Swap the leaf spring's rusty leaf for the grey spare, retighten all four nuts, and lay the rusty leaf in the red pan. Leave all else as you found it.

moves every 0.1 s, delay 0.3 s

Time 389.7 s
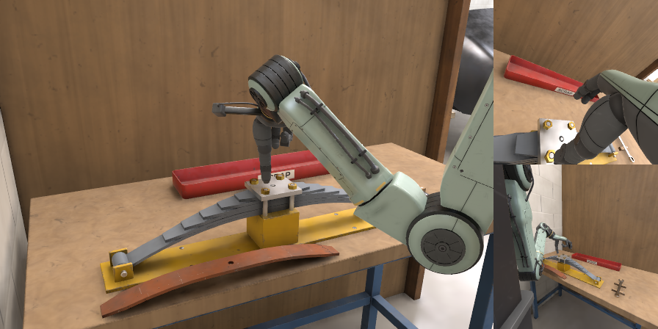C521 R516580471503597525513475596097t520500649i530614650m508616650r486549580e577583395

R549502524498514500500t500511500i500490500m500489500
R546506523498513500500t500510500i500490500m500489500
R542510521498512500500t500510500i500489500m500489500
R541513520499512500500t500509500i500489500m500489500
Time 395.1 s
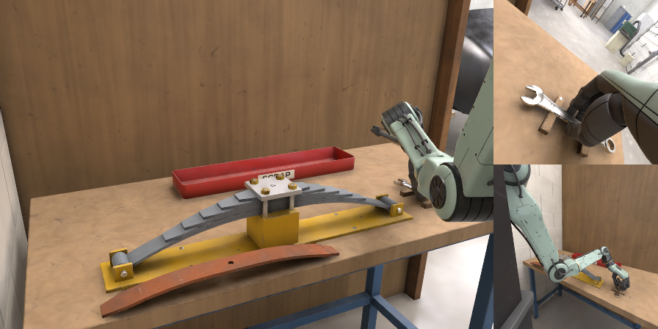C521 R624625524506600502592494539012t519540648i531571650m507571650r486550572e596578421

hold
Rr500501499
hold
hold
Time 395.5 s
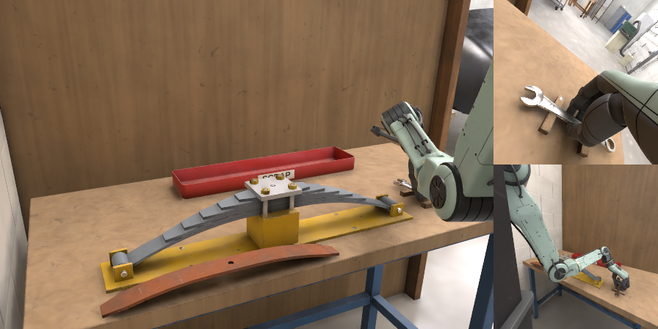C521 R624625524506600502592494539012t519540648i531571650m507571650r486551568e596578421

R500492500
R500484500
R500482500
R500484500
R500490500
hold
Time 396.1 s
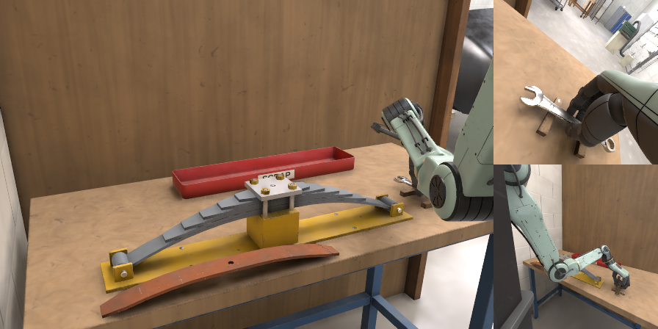C521 R624620524506600502592494539012t519540648i531571650m507571650r486552568e596578422

hold
R494497498500496500500
R486493496500490500500
R477489492499483499500
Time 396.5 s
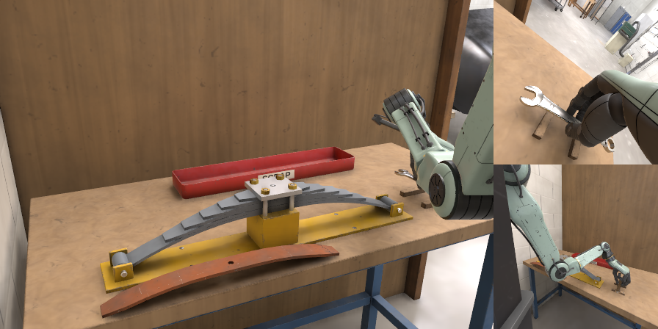C521 R624617524506600502592494539012t519540648i531571650m507571650r486552568e596578423

R469485489499478499500
R463483488499474499500
R461482488499471499500
R461482487499471499500
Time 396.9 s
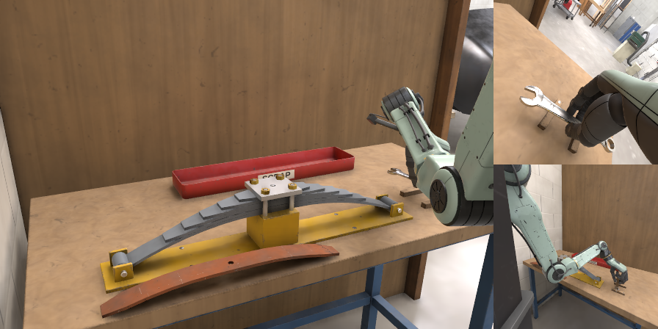C521 R616614522506600502582493556012t519540648i531571650m507571650r486552568e595581415

R461482487500471499500
R461482487500471499500
R461482487499471499500
R460482487500471499500
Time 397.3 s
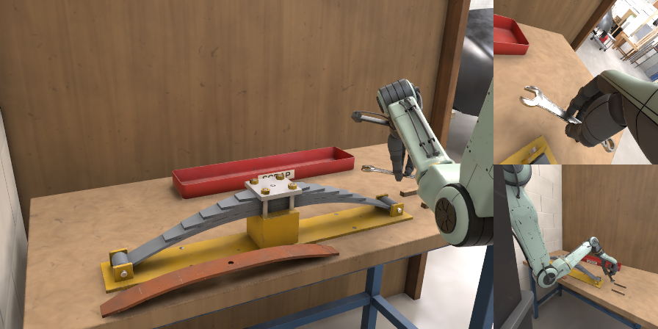C521 R599606516508600504551492586012t519540648i531571650m507571650r486552568e594583405

R460482487500471499500
R460482487500471499500
R461482487500471499500
R461482487501471499500
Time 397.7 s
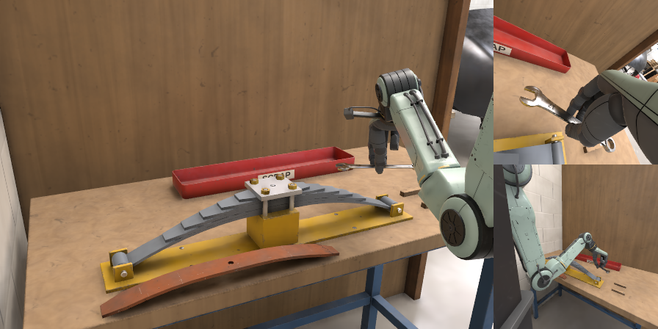C521 R582598510508599508509491599012t519540648i531571650m507571650r486552568e594584401

R461482487501471500500
R461484487500471500500
R461484488501471500500
R461486488501470500500
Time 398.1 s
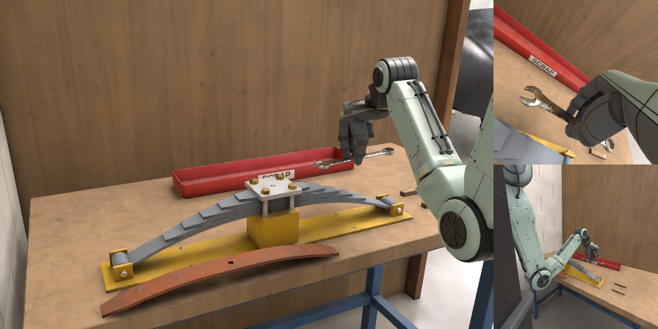C521 R565590504507599513465490593012t519540648i531571650m507571650r486552568e592584402

R461489487501470500500
R461493487501471500500
R462496488501471500500
R461498488501471501500
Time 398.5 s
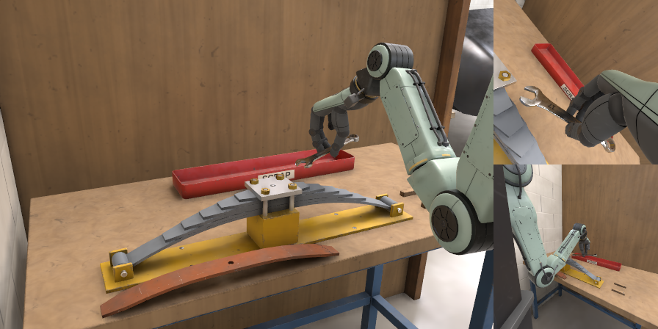C521 R547584499502598517428490568012t519540648i531571650m507571650r486552568e590582408

R461498488501471501500
R461498487501471501500
R462498488501471501500
R462498488501471501500
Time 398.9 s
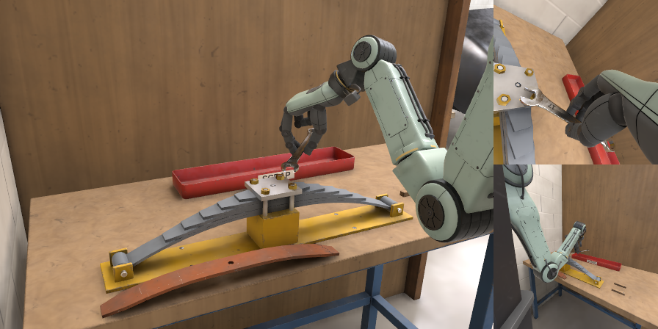C521 R530582493495598519405489531012t519540648i531571650m507571650r486552568e586580414

R461497488501471502500
R463497489501472502500
R465498489500474501500
R472498491500479501500
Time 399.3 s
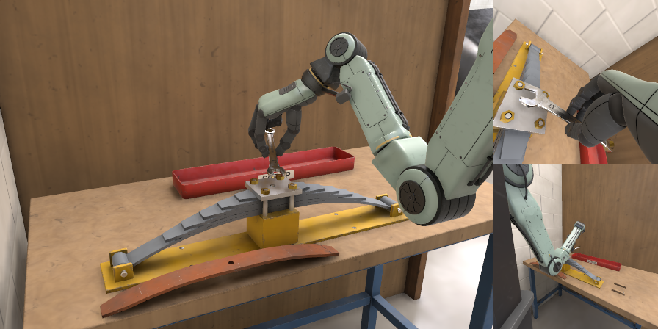C521 R513581487486597518402489487012t519540648i531571650m507571650r486552568e579576423

R480498494500485502500
R487502496500490501500t503524492i497485495m500487494
R492507497500494501500
R496512499500497501500
